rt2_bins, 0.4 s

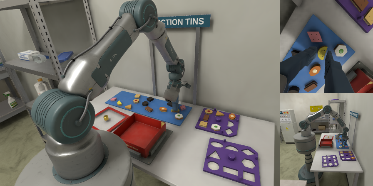R 587 -190 39, -14 -2 -99, -98 -15 14, 29. Base. Camera -234 -356 611, 80 37 -48, 36 -93 -11

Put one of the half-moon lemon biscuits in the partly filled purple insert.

0 128 128 117 127 128 128 173 128 128 128
